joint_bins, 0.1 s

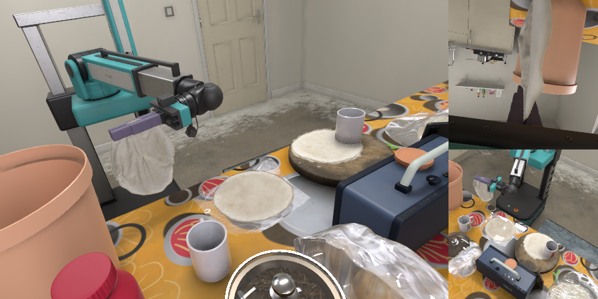R joints -22 85 156 -88 -102 -85, 720 -12 1008, 17 -99 -2, 99 17 0, 2. Torso joints 552. Camera 1330 -21 1246, -79 35 -50, 47 87 -12

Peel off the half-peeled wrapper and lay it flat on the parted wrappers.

127 128 123 127 136 128 0 128
